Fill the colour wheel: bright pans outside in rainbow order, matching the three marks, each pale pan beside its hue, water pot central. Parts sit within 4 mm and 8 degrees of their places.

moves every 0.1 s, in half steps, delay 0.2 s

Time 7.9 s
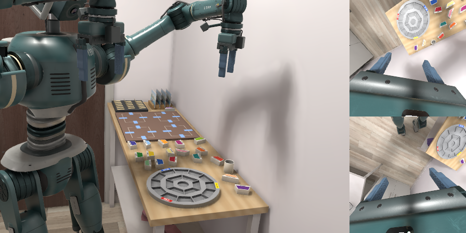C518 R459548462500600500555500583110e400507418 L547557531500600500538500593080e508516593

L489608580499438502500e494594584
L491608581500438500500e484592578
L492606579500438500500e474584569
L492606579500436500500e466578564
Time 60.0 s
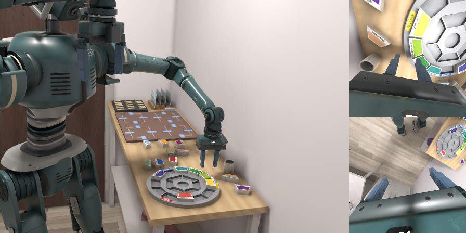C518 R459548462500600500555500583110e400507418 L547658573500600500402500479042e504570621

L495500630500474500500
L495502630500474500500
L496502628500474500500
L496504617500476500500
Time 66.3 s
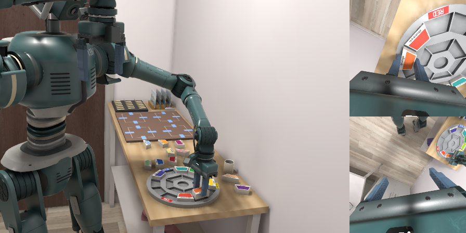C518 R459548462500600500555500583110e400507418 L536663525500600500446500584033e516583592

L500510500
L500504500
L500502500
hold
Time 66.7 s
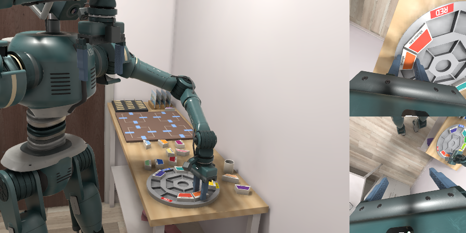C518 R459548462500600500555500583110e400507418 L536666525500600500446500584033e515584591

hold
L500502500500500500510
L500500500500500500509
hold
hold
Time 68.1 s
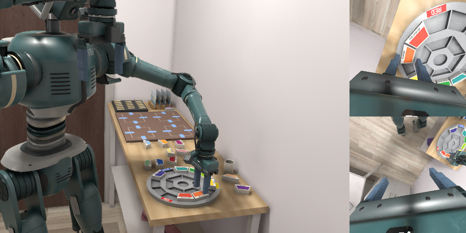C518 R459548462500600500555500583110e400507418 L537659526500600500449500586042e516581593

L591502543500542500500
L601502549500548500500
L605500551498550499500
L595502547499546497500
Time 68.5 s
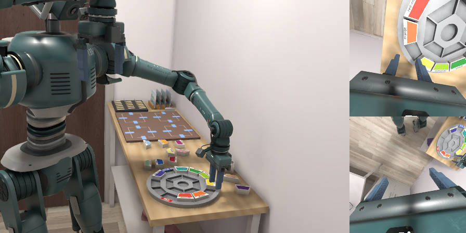C518 R459548462500600500555500583110e400507418 L553658533500600500471500596042e516579594

L581508539501538498500
L560514528501528498500
L539514520501520498500
L522514511501512498500
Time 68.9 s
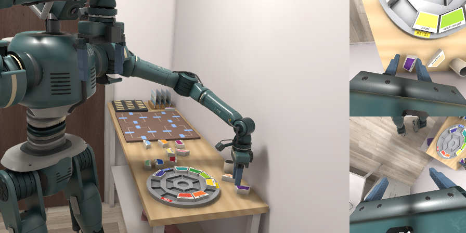C518 R459548462500600500555500583110e400507418 L573659543499600500503500600042e518579588

L507512503
L502512501
L500510500
hold
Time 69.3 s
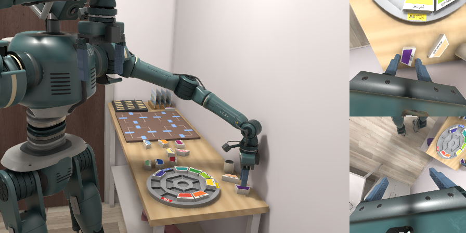C518 R459548462500600500555500583110e400507418 L578662546500600500513500599042e518581583

L500502500
hold
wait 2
L500510500
L498518499
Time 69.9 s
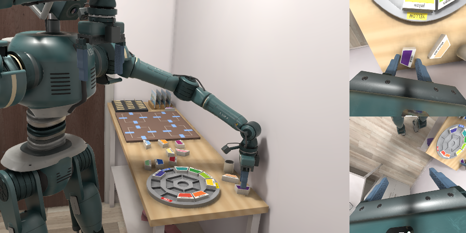C518 R459548462500600500555500583110e400507418 L578663546500600500513500599042e518582582

L498522499
L500522500
L500516500
L501506498500500500487
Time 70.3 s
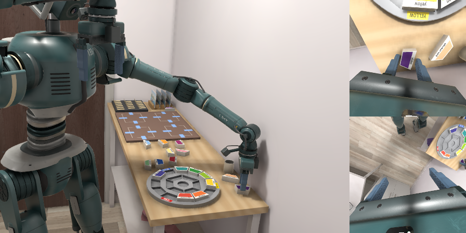C518 R459548462500600500555500583110e400507418 L578666546500600500513500599042e518583581

L500502500
L500502500
L500502500
hold
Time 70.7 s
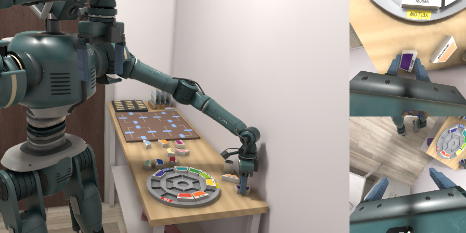C518 R459548462500600500555500583110e400507418 L578668546500600500513500599034e518584579

L500502500500500500495
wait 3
L500494500
L500484500
L500468500
L497460501500498500500
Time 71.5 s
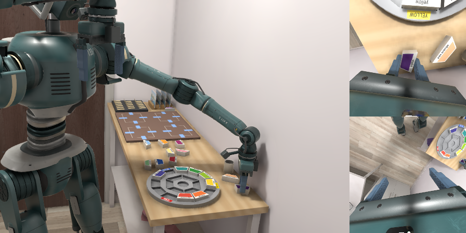C518 R459548462500600500555500583110e400507418 L578668546500600500513500599033e518584579

L487460501499492502500
L472462500499482502500
L446466500500468500500
L420474500500452500500
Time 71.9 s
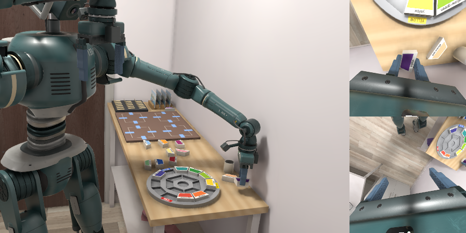C518 R459548462500600500555500583110e400507418 L576660546500600500509500600033e518580585

L393486502501438503500e478478575
L374496501501426503500e477478568
L367500498499420502500e473486562
L367502498499420502500
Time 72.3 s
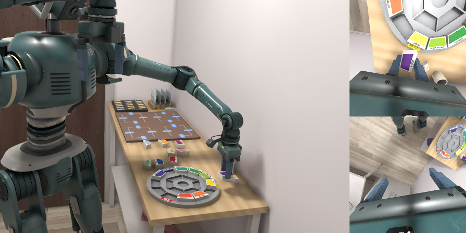C518 R459548462500600500555500583110e400507418 L557655546501600500470500595033e515576600

L366502500499420502500
L366500500501418503500
L366500500501418503500
L371500500499422502500
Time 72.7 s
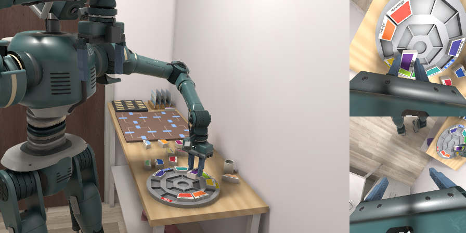C518 R459548462500600500555500583110e400507418 L529655546501600500421501562033e509573612

L388504500499432502500
L409508500501444503500
L435512500501460503500
L461512500500476500500
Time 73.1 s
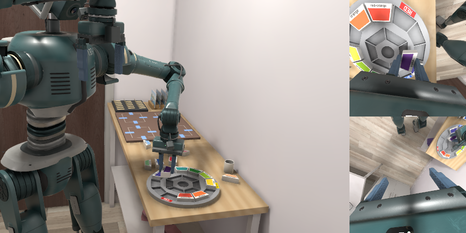C518 R459548462500600500555500583110e400507418 L503656546500600500401500512033e506575617

L483512500500488500500
L496512499
L501510498
L500506500
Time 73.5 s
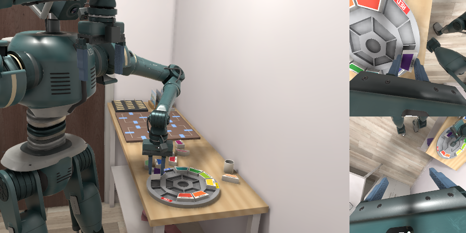C518 R459548462500600500555500583110e400507418 L495658546500600500400500496033e505578616

hold
hold
hold
L501508498
L501514498
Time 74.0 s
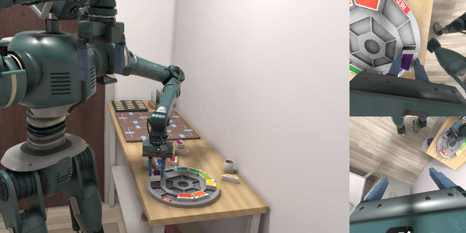C518 R459548462500600500555500583110e400507418 L495659546500600500400500496033e505579616

L501520498
L501522498
L500520500
L500518500
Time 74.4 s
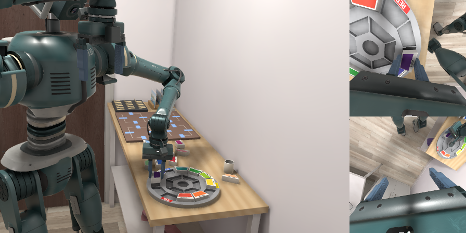C518 R459548462500600500555500583110e400507418 L496662546500600500400500496033e505580615

L500514500
L500510500
hold
hold
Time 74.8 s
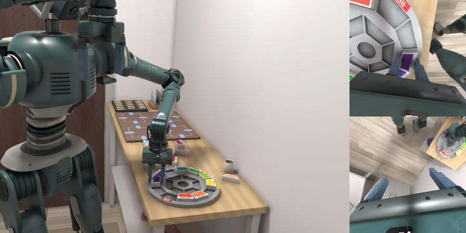C518 R459548462500600500555500583110e400507418 L495666546500600500400500496033e505582614

L500500500500500500510
L500500500500500500509
hold
hold
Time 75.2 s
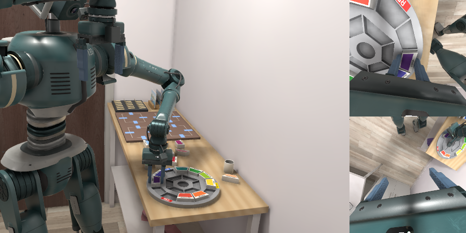C518 R459548462500600500555500583110e400507418 L496667546500600500400500496040e505582614

L500498500
L500492500
L500484500
L500476500
L501470503e504480506
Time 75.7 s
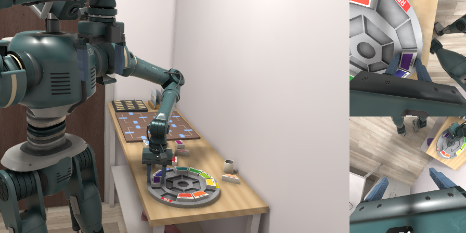C518 R459548462500600500555500583110e400507418 L495666546500600500400500496042e505582614

L502470512
L501474524500498500500
L502484544500494500500
L501496563500494500500
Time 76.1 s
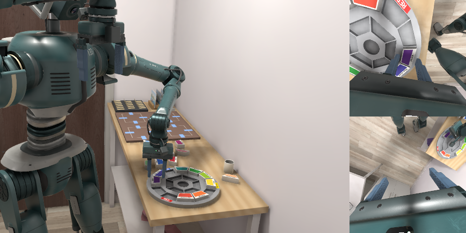C518 R459548462500600500555500583110e400507418 L496660547500600500400500496042e505578616

L502500585500492500500
L503502600500490500500
L502500607500490500500
L502502602500490500500
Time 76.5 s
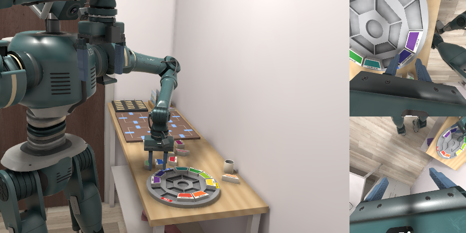C518 R459548462500600500555500583110e400507418 L496658560500600500400500491042e498569627

L503506590500492500500
L502510574500494500500
L503512551500494500500
L501512530
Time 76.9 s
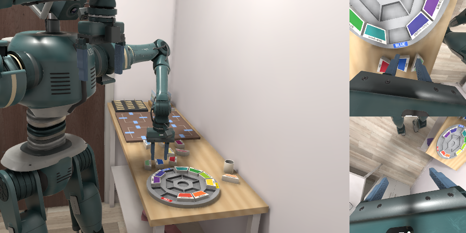C518 R459548462500600500555500583110e400507418 L497659582500600500401500485042e487554637

L501512513
L499512504
L498510499
L500508500
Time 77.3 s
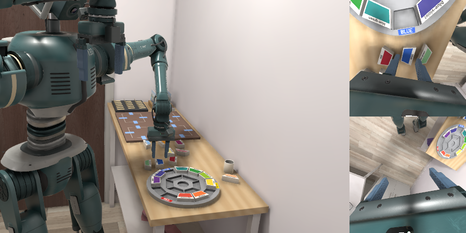C518 R459548462500600500555500583110e400507418 L497661590500600500402500482042e484550638

hold
hold
hold
L501510498
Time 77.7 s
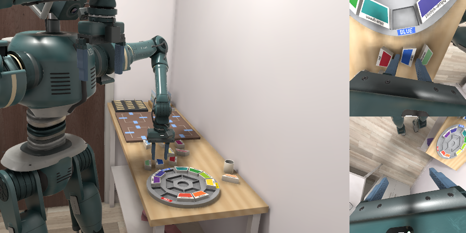C518 R459548462500600500555500583110e400507418 L497663590500600500402500482042e485552638

L503520499
L503524499
L500522500
L500514500
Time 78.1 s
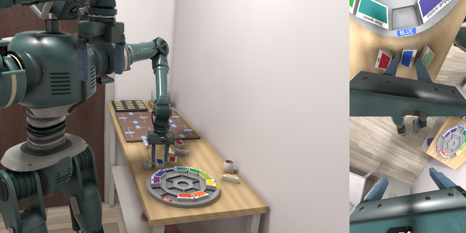C518 R459548462500600500555500583110e400507418 L497666590500600500402500482042e486553637

L500508500500500500487
hold
L500502500
hold
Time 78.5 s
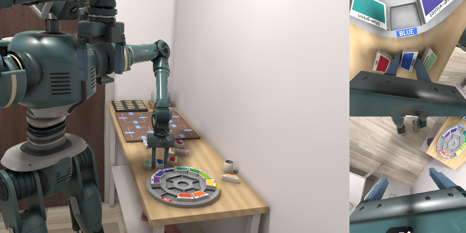C518 R459548462500600500555500583110e400507418 L497668590500600500402500482040e488556636

hold
L500502500500500500495
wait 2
L500492500
L500482500
L500470500
L501462498
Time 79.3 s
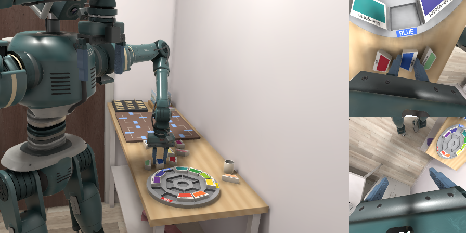C518 R459548462500600500555500583110e400507418 L497667590500600500402500482033e487555637

L504460495500508500500
L507462488500520500500
L510468480500534500500
L516474472500550500500
